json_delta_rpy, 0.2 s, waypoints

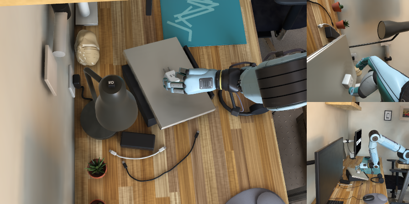R 724 -115 114, 53 -55 -65, 85 38 37, 64, tips 15 8 124, 24 86 126, 6 87 125, -10 42 62, -22 40 57. Camera 861 384 1266, -5 -35 -94, -100 7 2

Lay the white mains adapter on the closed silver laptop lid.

{"arm": {"position": {"x": -5.3, "y": 43.0, "z": 34.9}, "rotation": {"roll": 0.1, "pitch": 0.1, "yaw": 0.0}, "grip": 0.75, "thumb": {"thumb_x": -0.5, "thumb_y": -4.9, "thumb_z": 0.0}, "index": {"index_x": 0.0, "index_y": 3.4, "index_z": -0.1}, "middle": {"middle_x": 0.0, "middle_y": 3.7, "middle_z": 0.0}, "ring": {"ring_x": 0.0, "ring_y": -0.4, "ring_z": 1.9}, "little": {"little_x": 0.3, "little_y": -0.3, "little_z": 1.6}}}
